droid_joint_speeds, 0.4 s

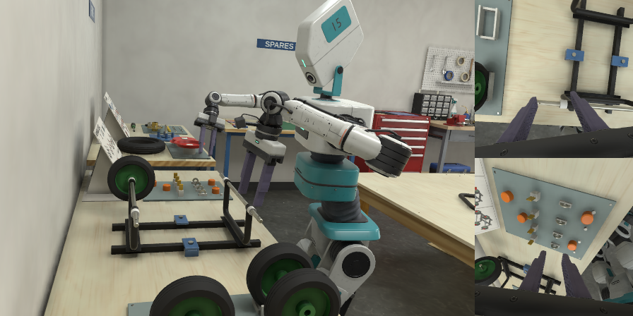R joints 101 69 -101 91 125 -74 -91, 483 -287 158, 8 56 -82, -94 -23 -25, 34. L joints 104 90 -84 122 99 -97 60, 360 394 192, 16 -7 -98, 44 -89 13, 70. Torso joints 352. Base. Camera 494 1461 533, -8 -97 -22, -99 7 8

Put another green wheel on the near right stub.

[0.01, 0.00, 0.00, 0.00, 0.00, -0.01, 0.01, 0.74, -0.06, 0.23, 0.10, -0.50, -0.08, -0.36, -1.07, 0.45, -0.006, 0.000, 0.000, 0.000]
